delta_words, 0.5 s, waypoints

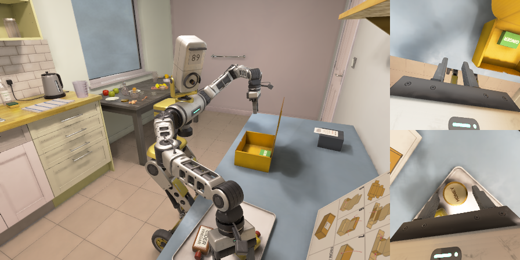R 94 554 332, 11 95 -29, -94 0 -35, 79. L 349 410 1156, 13 99 -6, -42 0 -91, 35. Base. Camera 1434, -1 42 91, 100 2 0

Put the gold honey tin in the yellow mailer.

R down 7 near 2 tipaway 0 close 3 L right 0 B500500500
